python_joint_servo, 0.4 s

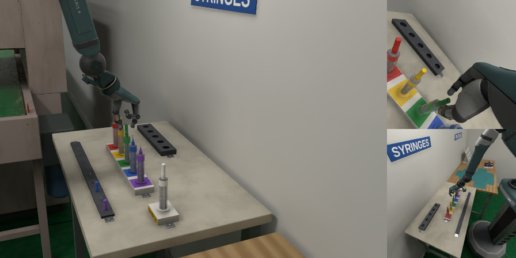R joints 11 39 126 -21 -4, 529 -81 155, -4 -3 -100, 99 -15 -3, 14, tips 15 26 124, 15 67 125, 7 44 72. Torso joints 799. Base. Camera -145 -1120 597, 64 69 -34, 74 -67 3
arm.servo_j([0.199, 0.685, 2.201, -0.360, -0.063])
arm.gripper.move(0.014)
arm.move_thumb(0.015, 0.026, 0.124)
arm.move_index(0.015, 0.067, 0.125)
arm.move_middle(0.007, 0.044, 0.072)
torso.move(0.799)
base.move(0.000, 0.000, 0.000)

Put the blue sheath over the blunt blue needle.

arm.servo_j([0.250, 0.592, 2.304, -0.372, -0.059])
arm.gripper.move(0.013)
arm.move_thumb(0.015, 0.027, 0.124)
arm.move_index(0.015, 0.066, 0.125)
arm.move_middle(0.007, 0.044, 0.074)
